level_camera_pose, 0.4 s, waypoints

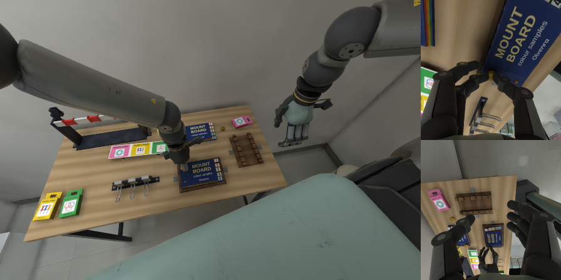R 243 428 328, 0 100 0, 20 0 -98, 60, tips 0 -39 145, 23 38 146, 0 38 146, -23 38 146. L -114 599 292, -1 100 0, 46 1 -89, 5, tips 0 12 146, 23 -29 147, 0 -11 145, -23 -29 147. Base. Head -22 55. Camera 657, 0 82 57, 100 0 0
R561607332500600500520500402060t500500500i500500500m500500500r500500500 L471650323499600500546501411005t500500500i500500500m500500500r500500500 B500500500 E500500

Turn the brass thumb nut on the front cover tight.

Rr500501500 L471648323499600500547501412001t500495499m500499502
